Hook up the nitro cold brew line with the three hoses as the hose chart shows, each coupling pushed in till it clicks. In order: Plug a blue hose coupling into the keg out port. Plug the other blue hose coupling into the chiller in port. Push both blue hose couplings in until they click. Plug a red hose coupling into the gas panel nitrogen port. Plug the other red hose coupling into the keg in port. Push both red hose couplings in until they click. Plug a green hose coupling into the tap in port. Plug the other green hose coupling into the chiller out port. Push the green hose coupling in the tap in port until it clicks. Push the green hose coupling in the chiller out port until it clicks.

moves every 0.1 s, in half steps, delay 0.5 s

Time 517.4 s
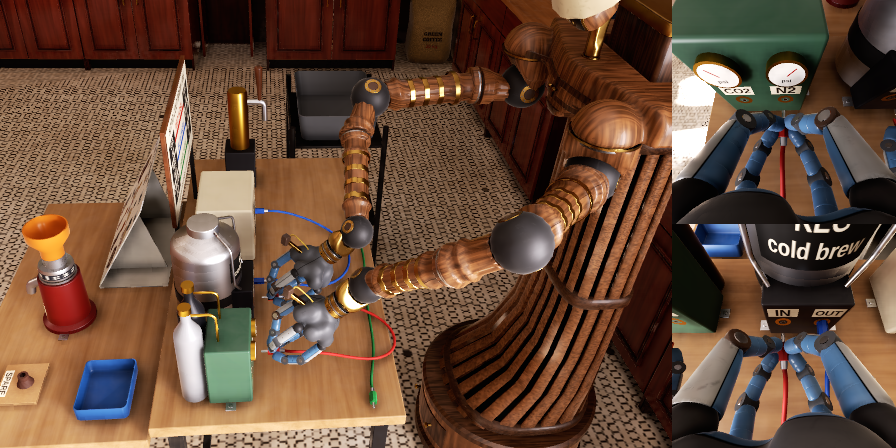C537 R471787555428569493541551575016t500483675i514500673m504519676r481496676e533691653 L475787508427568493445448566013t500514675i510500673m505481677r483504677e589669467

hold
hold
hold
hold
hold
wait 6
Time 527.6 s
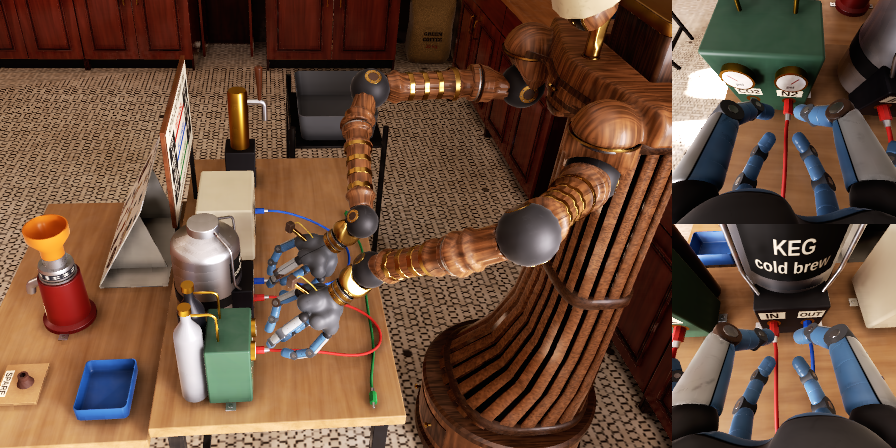C537 R478777563427569499548552571045t500468679i532500679m500532679r468500679e532683658 L482777508429569486438449560045t500532679i532500679m500468679r468500678e595663465

R539494593503536503500e498504522 L545496481498462501500
R539496593504538501500e499502520 L545496481496462501500
R537496593504538501500e499502527 L545496479496464501500
R539498593504536501500e501486521 L545498479498464501500
R539500593502536501500e504460509 L545500479498464501500
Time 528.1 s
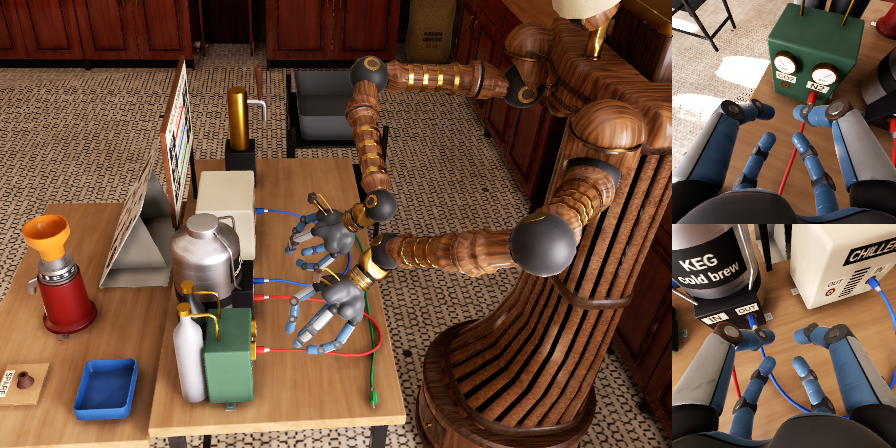C537 R488772587429567522566553552044t500468679i532500679m500532679r468500679e531681667 L494772502435567464424447538044t500532679i532500679m500468679r468500678e597667462

R539498593502536501500e505460514 L545500481498464499500
R539500593502538501500e505468514 L546502482498462499500
R539502593502538499500e505470518 L545502481498462499500e475508514
R537504593502536499500e504486532 L543504480498464499500e475504516
R537506593501536498500e503500542 L542504482498464499500
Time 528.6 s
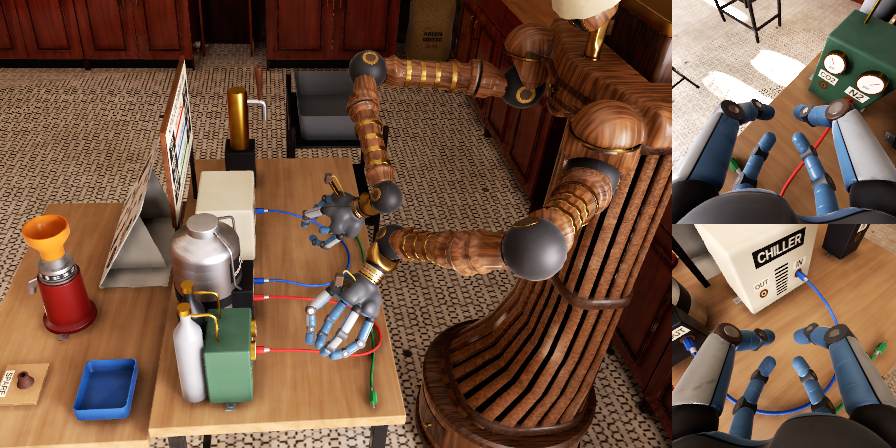C537 R498771614439565545579554529044t500468679i532500679m500532679r468500679e532676674 L507771495450565443417446511044t500532679i532500679m500468679r468500678e594671463

R538510591501538498500e506484533 L543508485499462498500
R540512588501538498500e506484531 L545514487499462498500
R541520579501536498500e502510538 L544524491498464499500e474516518
R540536575501534498500e501532544 L543534495498464499500e461498529
R534552565500530500500 L535548501499470498500e467520524
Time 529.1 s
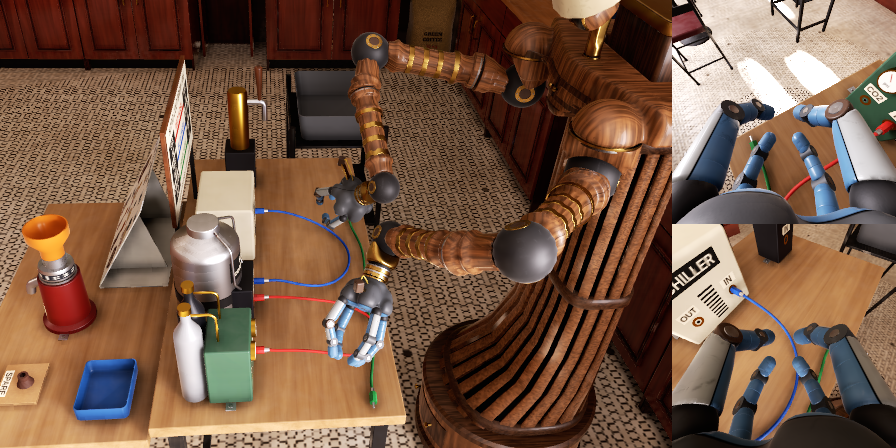C537 R509772639456564563584555503044t500468679i532500679m500532679r468500679e533669684 L519772489471565429418445483044t500532679i532500679m500468679r468500678e591674465

R527558547500522500500 L526558503501478498500e477546515
R516550525502514499500 L516552502500486500500
R508536510 L510536501
R506522502 L506522502
R504508501
